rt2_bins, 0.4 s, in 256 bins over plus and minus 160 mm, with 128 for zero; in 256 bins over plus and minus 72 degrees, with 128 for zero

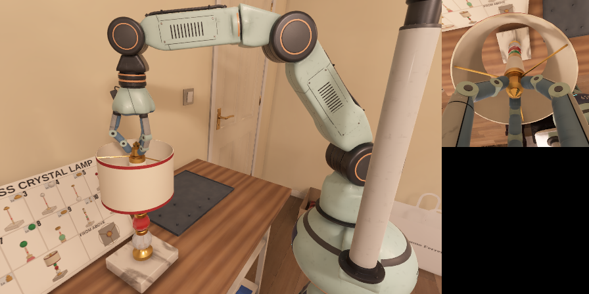R 471 345 384, 0 0 -100, -65 -76 0, 20, tips 0 -19 146, 15 9 146, -16 9 147. Base. Camera 13 726 612, 46 -81 -35, -86 -51 7

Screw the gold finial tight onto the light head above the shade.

0 128 128 128 128 128 135 220 128 119 131 139 133 134 117 136 134 128 128 128
